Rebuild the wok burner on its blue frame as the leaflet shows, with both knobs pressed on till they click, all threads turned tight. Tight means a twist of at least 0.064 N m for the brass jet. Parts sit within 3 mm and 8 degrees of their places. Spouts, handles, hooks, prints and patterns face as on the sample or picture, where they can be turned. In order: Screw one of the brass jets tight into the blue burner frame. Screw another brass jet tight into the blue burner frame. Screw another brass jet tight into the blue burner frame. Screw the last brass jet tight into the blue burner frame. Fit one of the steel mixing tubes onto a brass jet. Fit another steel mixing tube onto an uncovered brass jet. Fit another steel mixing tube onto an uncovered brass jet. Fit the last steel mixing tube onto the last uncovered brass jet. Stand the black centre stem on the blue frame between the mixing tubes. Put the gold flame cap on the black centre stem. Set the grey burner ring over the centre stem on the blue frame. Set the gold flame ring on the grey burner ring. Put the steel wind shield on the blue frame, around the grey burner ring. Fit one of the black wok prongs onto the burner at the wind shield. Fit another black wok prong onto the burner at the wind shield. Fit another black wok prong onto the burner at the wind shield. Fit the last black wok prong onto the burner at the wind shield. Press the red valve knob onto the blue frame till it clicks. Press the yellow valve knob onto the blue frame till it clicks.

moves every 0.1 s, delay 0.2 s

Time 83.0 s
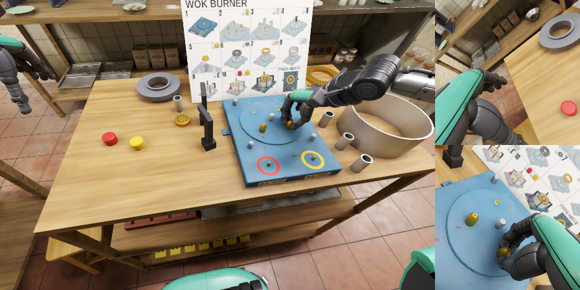C551 R554590343500600499463501593009t514536624i524561625m506559625r490541557l478541551e623529262 L405560330500600500520500402096t515512623i521394624m504394625r487393622l472396602e375528230 E490542

R498499501500559499500
R499499501500560498500
R499499502500560498500
R499499502500560498500e457494544
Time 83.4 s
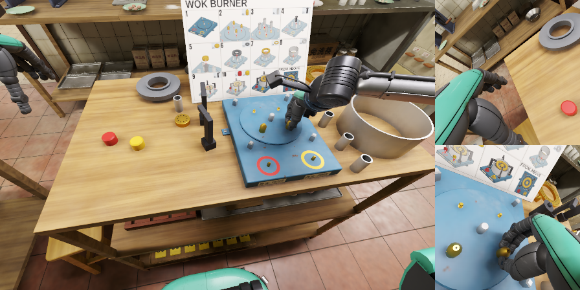C551 R554590343499600500536501593009t514536624i524561625m506559625r490543556l478542551e616525275 L405560330500600500520500402096t515512623i521394624m504394625r487393622l472396602e375528230 E490542

R500499502500559498500t503515495i498493498m500494497
R500499501499559498500e460497531
R500499501499560498500e463490524
R501499501499557498500e465484519
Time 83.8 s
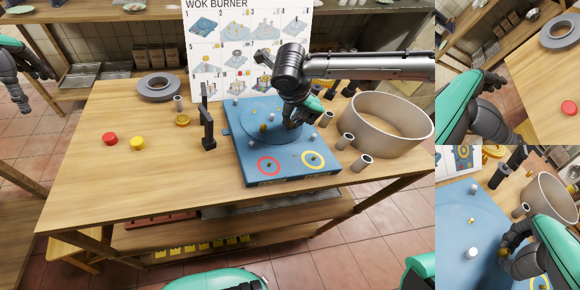C551 R554590343499600500589501545009t514535624i524561625m506559625r490543556l478542551e601523291 L405560330500600500520500402096t515512623i521394624m504394625r487393622l472396602e376528230 E490542

R501498501500539498500
R501498500500517499500
hold
hold
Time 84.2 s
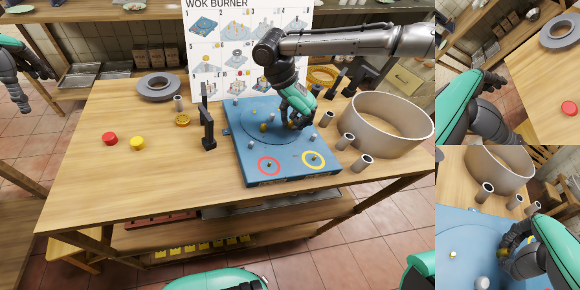C551 R553589343500600500594500465009t514535624i524560625m506559624r490543556l478542551e588519298 L405560330500600500520500402096t515512623i521394624m504394625r487393622l472396602e376528230 E490542

hold
R501499500t502508498i499497499m500497499
R501499500500497500500t500501500i500499500m500499500
R501499500500494500500t500499500i500501500m500501500e500495499
R501500500500490500500t500499500i500502500m500502500
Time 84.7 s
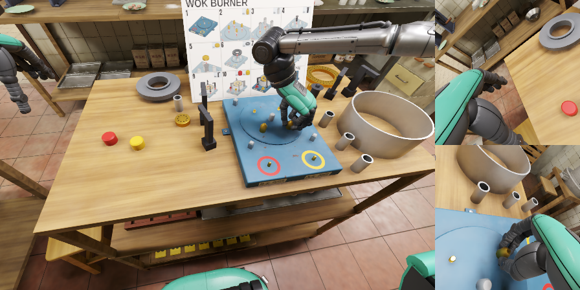C551 R553589344500600500592500462010t513535624i524561625m506559625r490543556l478542551e588519299 L405560330500600500520500402096t515512623i521394624m504394625r487393622l472396602e376528230 E490542

R501500500500479500500t500499500i500503500m500503500
R501500499500468500500t500498500i500503500m500503500
R501500499500457500500t500496499i500503500m500504500
R500500499500450501500i500501500e526492482
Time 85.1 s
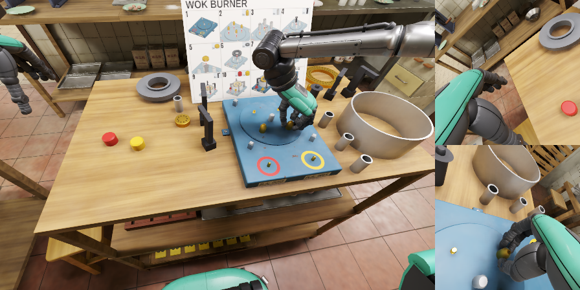C551 R554590344500600500598500482015t513532624i524563625m506562625r490543556l478542551e589518298 L405560330500600500520500402096t515512623i521394624m504394625r487393622l472396602e376528230 E490542

R500499499500446501500
R500499499500445501500t501498500i500501500m500501500r500499502l500499501
R500499499500445501500t501499501m500501500r500498506l500498505
R500500499500445501500t501499501r500499504l500499504e542524459 Le500500499
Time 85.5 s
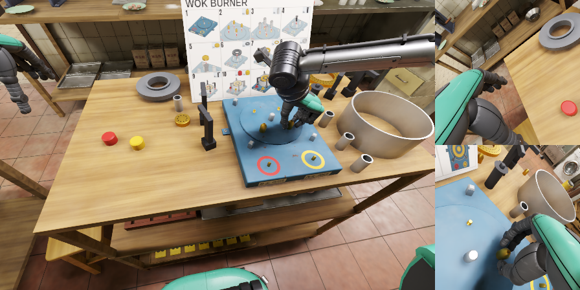C551 R554589343500600500587500550021t513528623i524565625m506565625r490543556l478542551e599515291 L405560330500600500520500402096t515512623i521394624m504394625r487393622l472396602e375528230 E490542

R500499500501445501500l501499506
R502500500501446501500m500501500r500498504
R501500500501447501500t501500500l501499504
R501500500500448502500l500500502
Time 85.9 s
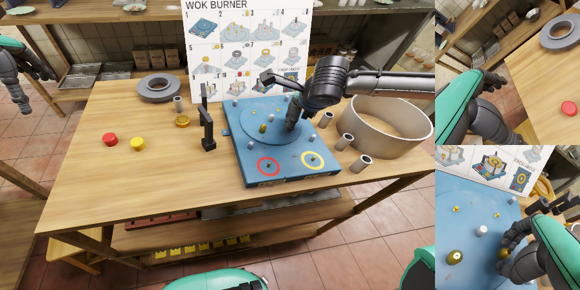C551 R553590344501600500527500596023t514527624i524566625m506566625r490541561l478540557e615523276 L405560330500600500520500402096t515512623i521394624m504394625r487393622l472396602e375529230 E490542

R501499501500451502500r500500502l500500501
R502499501500455502500r500501501
R502499501500457501500r500501501
R501500501500457501500
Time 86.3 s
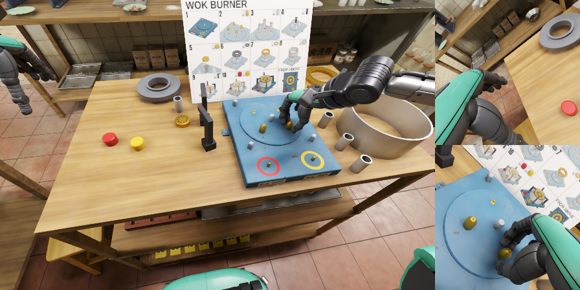C551 R554590343501600500458500591024t515527624i524566625m506567625r490539565l479539559e623528263 L405560330500600500520500402096t515512623i521394624m504394625r487393622l472396602e375529230 E490542

R500500501500456501500
R500500501500453501500
R501499501500450501500
R500499501500447502500
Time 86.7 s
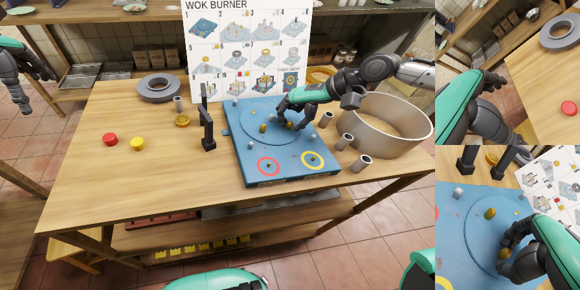C551 R554590344501600500414501551024t515527624i524566625m506567625r490540566l479539559e622528264 L405560330500600500520500402096t515512623i521394624m504394625r487393622l472396602e375529230 E490542

R499499500500446502500e474495540
R499500500500445501500
R500500501500445500500
R500500500500444500500e462499538
